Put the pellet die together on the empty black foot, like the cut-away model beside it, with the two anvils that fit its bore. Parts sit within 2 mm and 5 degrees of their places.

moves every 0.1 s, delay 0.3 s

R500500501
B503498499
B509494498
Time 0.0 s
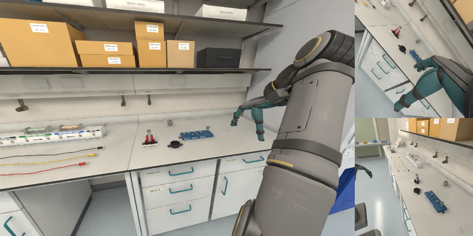C521 R553540330500600500467500595081t513490603i518589604m503590605e534557272

B518488496
B527483493
B535477491
B542472489
B548468487
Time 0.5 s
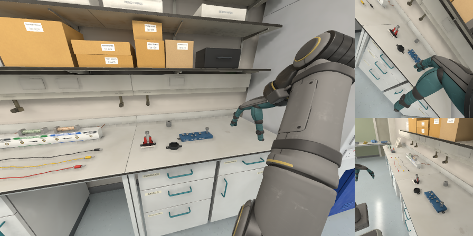C521 R550538332500600500468500595081t513490603i518589604m503590605e530554275

B552466486
B554464486
B556463486
B556463486
B554464486
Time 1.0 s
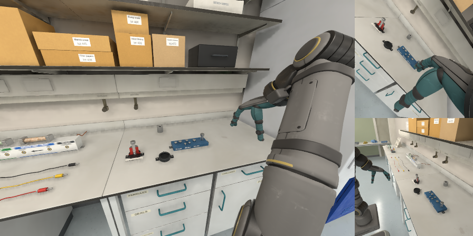C521 R554541335500600500468500595081t513490603i518589604m503590605e534557277

B550467487
B545470488
B539474489
B533479491
B525484494
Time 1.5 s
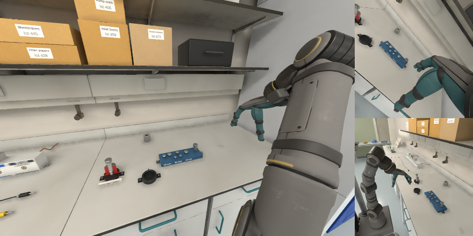C522 R553542333500600500470500595081t513490603i518589604m503590605e531558272

B515490496
hold
hold
hold
hold
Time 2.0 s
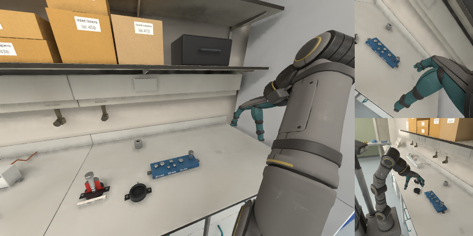C521 R553542330500600500469500595081t513490603i518589604m503590605e533557271

hold
R500498501e500498500
R500492501e500492500
R500484501e500484500
R500476501e501478503
R500470501e504477510
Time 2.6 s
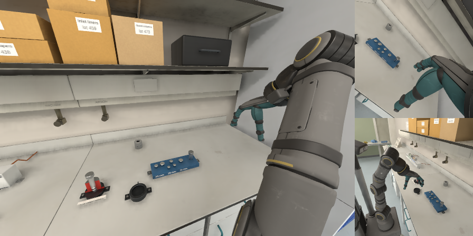C521 R553541330500600500468500595081t513490603i518589604m503590605e533557272

R500470501e504477510
R500474502e502477504
R500476501e500476500
R501477501e500476499
R500477501e500476499
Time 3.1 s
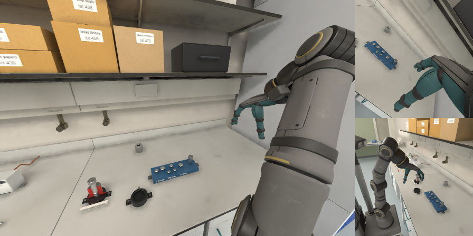C521 R554539332500600500466500594081t513490603i518589604m503590605e537557276

R500478501e499476498
R500481501e496475492
R500488501e496481490
R500495501
hold
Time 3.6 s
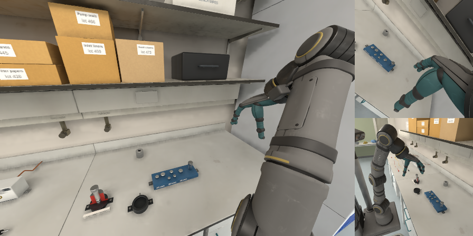C521 R553539331500600500468500595081t513490603i518589604m503590605e535556275

hold
hold
hold
Rm500498500
Ri498500500m500483498
Ri496500500m500460486
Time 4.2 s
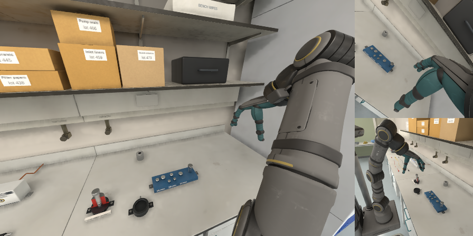C521 R551539333500600500468500595081t513490603i518589604m503590605e532555274

Ri496500500m501453466
Ri497500500m502468462
Rm501488473
hold
hold
R495501511502499503500t500501500i500499500
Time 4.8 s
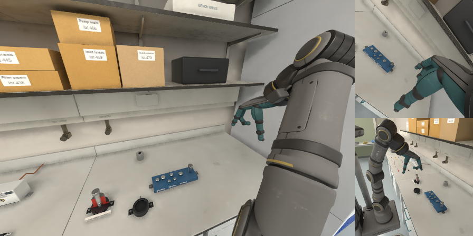C521 R551539333500600500468500595062t513490603i514589604m504539574e532555275

R489502523505499506500t500506501i500494501
R482503537509498510500t500511501i500489501
R478503545512498513500t500515501i500486501
R475503548513498515500t500513500i500487500
R474504548513498515500t500512500i500488500
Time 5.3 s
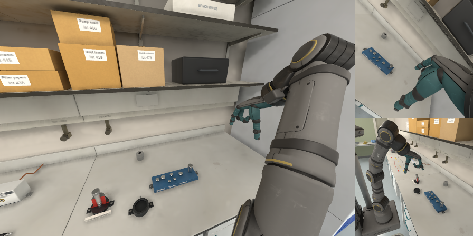C521 R549539336497600502467497594057t513492604i513586604m505537563e532555275

R472504549511499515500t500513500i500488500
R469505551509501516500t500504500i500497500m500500499
R467506550507502517500t501514498i501487498m500500498
R466507547507503519500t500501500i500496500m501500500
R465508544507504519500t500503500i500497500
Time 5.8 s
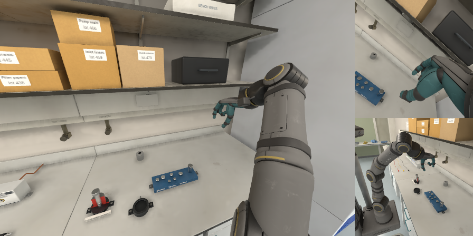C521 R537541358475595520468472591027t513512605i513566605m505537563e530555275

R466509541506505520500t500506499i500494499m500499500
R467511537504506520500t501521494i502480494m500500497
R468513534502507520500t500502500i500499500m499500500
R469516532501507520500t499493502i499509502m500500501
R469518530500508520500
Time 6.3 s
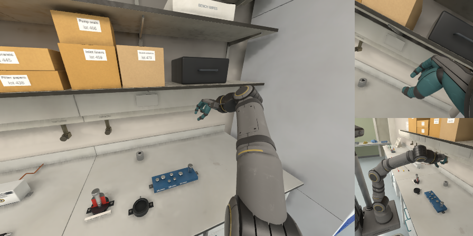C521 R521544379450581531483456588015t513520604i513557605m506537562e529555277

R471521527498509519500
R472524524496511517500
R474527520495512516500
R476530518494512516500
R478534515494512515500
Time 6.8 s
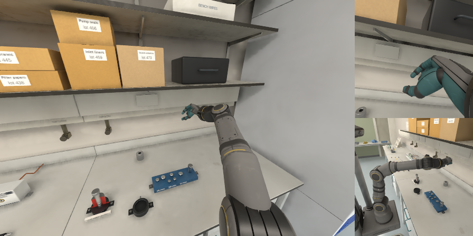C521 R506551394431562538508454588015t512520605i513559605m505536562e528555279

R479537512493513514500
R481541508491514512500
R482543504490515511500
R486542501491514509500
R489540498491513508500
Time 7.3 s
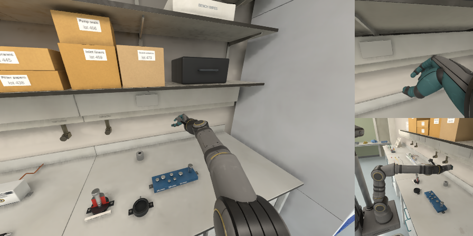C521 R495563402426549546532466588016t512519605i513559605m505536562e526555279

R491541495491513506500
R492546491490514504500
R494551485489516502500
R497555480489516501500
R501555475489516501500
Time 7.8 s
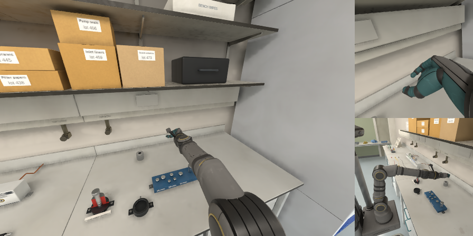C521 R488584403430544556557487581016t512519605i513559605m505536562e524555279

R503552472490515500500
R506548470490515498500
R507543470490515495500
R508540471490516493500
R508539470491515492500
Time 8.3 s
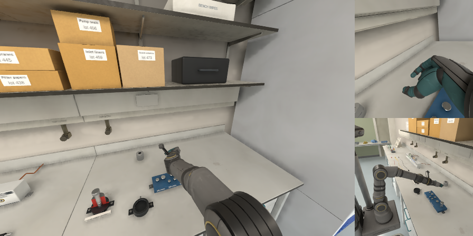C521 R487608393444553564576501565016t512519605i513559605m505536562e523555279

R508535473492513493500
R507526479494510494500
R505517486495507496500
hold
R501503498
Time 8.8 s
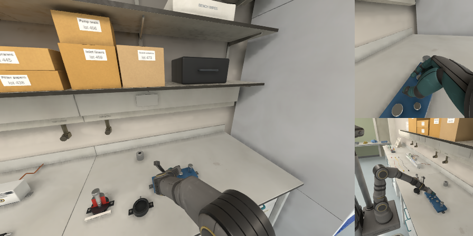C521 R491628379466566567590501544016t512519605i513559605m505536562e521556280

hold
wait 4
R501500502
hold
hold
hold
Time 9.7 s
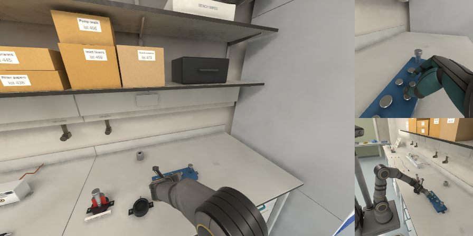C521 R493632375473570566592500539016t512519605i513559605m505536562e520556281

R500503509
R499506517
R498510522
R498513521
R498514515
R499512509
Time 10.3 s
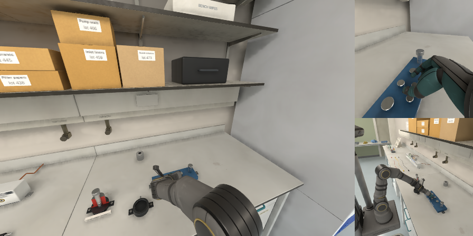C521 R492633378473570566592500539016t512519605i513559605m505536562e519557284

R500507504
R500503502
hold
Rt501505500i500498500
Rt501507500i500496500
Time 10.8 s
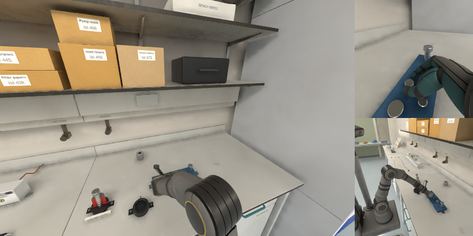C521 R492639384473570566592500539016t512519605i513559605m505536562e516559291

Rt500506500i500496500
Rt500505500i500496500
Rt500505500i500496500
Rt500503499i500498499
Rt500508497i501493498m500500499
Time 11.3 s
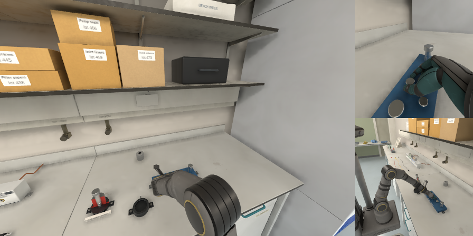C521 R491639384472570566592500539009t513525605i513556605m505536562e516559291

Rt501513495i502488496m500500497
Ri502487496
Rt501512496m500500497
Rm500500497
hold
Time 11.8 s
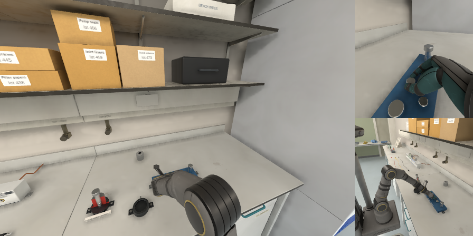C521 R491639384472570566592500539005t513528604i513555605m505537560e516559291

Rm500500497
hold
R501498500
R501490500m500500498
R499482498
R490483488500501501500
R479489476500502500500m500501499
R472497467500502500500
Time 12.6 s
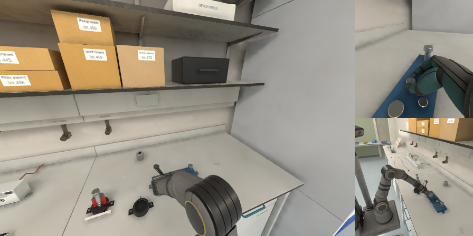C521 R492638384473570566592500539005t513528604i513555605m506537555e516559291

R469500464500502500500
R469502463500502500500
R468502462499502500500
R468501462499502500500
R468501463499502500500
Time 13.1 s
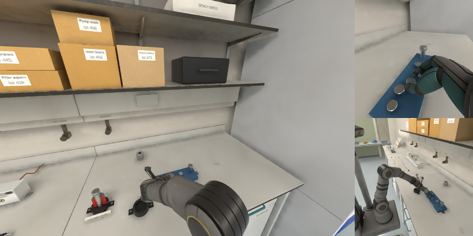C521 R484633375474570567593500537006t513528604i513555605m506538553e516558285

R469501463500502500500
R469501463500502500500
R471502465500502500500
R474503469
R482507479499501500500
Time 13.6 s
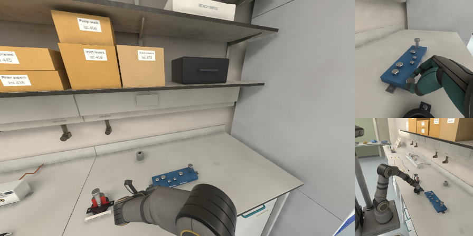C521 R467634356476570567594500534006t513528604i513555605m506538553e511558284

R490510489
R496509496e494504508
R499504499500500500500
hold
R501500501
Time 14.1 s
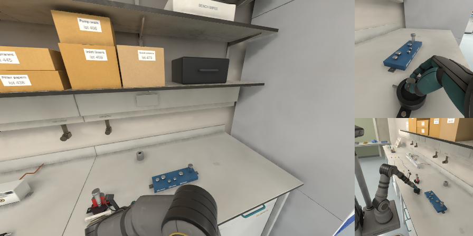C521 R457636343478570568595500531006t513528604i513555605m506538553e505560286

hold
hold
R501503500t502511496
R501506500
R501508500
R501506500
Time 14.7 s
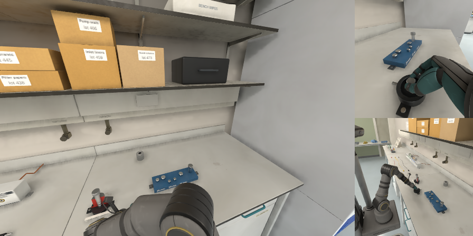C521 R457638343478570568595500531006t513528604i513555605m506538553e504561287

R501504500
R501503501t501509498i501490498
Rt500503499i500497499
Rt500499500i500501500
Rt500499500i500501500
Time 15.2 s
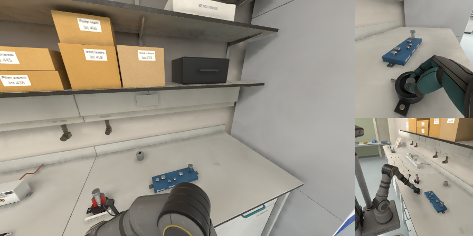C521 R457641342478570568595500532006t513528604i513555605m506538553e503562288

Rt500499500i500502500
Rt500499500
hold
hold
Rt500497500i500499500m500499503
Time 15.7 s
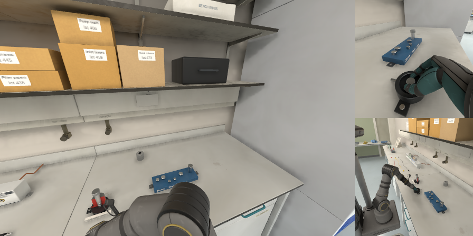C521 R457641342478570568595500531009t513526604i513557605m506538553e503562288

Rm500499506
Rt500497500i500500501m500499506
Ri500501500m500500505
Rm500500502
Rt500499500m500500502
R501499500t500498500i500501500m500500502
R501495500
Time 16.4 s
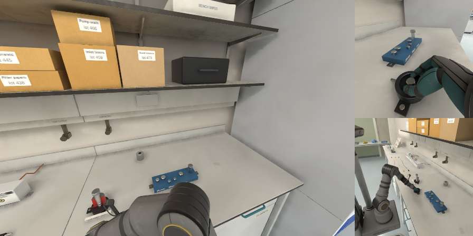C521 R457641342478570568595500531013t513522604i513558605m506536560e503562288

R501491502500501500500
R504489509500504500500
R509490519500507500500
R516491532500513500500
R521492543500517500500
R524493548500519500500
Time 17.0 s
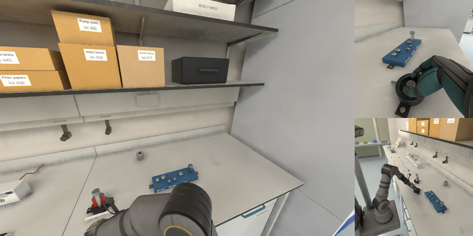C521 R457639343479570568595500530015t513520604i513559605m506536562e504562288

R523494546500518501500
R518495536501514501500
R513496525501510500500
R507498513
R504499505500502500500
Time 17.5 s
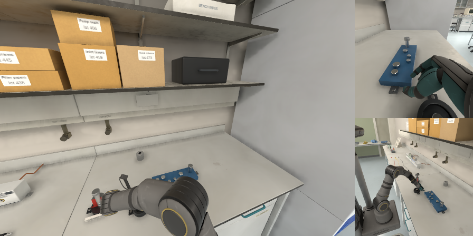C521 R467635361497571571600500505015t513520604i513559605m506536562e503565295

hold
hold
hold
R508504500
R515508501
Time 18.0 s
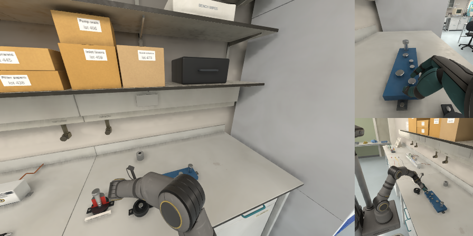C521 R470634368503570571600500495015t513520604i513559605m506536562e502567299

R515512502
R510513502
R505510502
hold
hold
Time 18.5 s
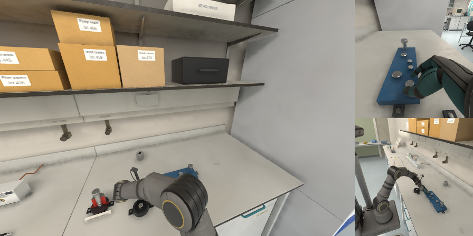C521 R474637368503570571600500496015t513520604i513559605m506536562e503566298

Rt500502500i500498500
Rt500504500i500495500
Rt500504500
Rt500504500i500495500
Rt500503500i500495500
Rt500499500i500499500
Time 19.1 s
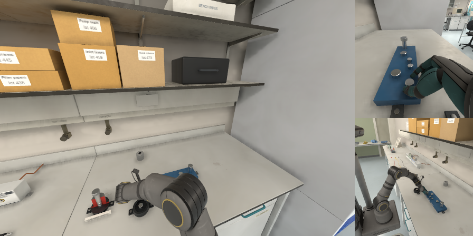C521 R475639368503570571600500496012t513522604i513557605m506536562e503567299

Rt501505499i501494498m500500499
Rt501510497i502490496m500500497
Rt501514496i502488496
Rm500500497
Rm500500497
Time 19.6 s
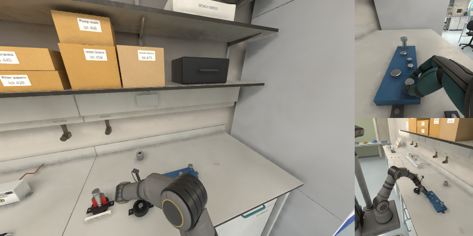C521 R475639368503570571600500496009t513523604i513553605m506536562e503567299

Ri501488496
Rm500500497
hold
R500498500
R499492498500499500500m500500498
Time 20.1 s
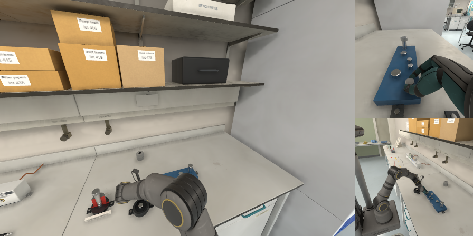C521 R475639368503570571600500496007t513525604i513552605m506536557e503567299

R496485493500497500500
R489487481500492500500
R481492469500487500500m500501499
R476497462500483500500
R475498460500482500500
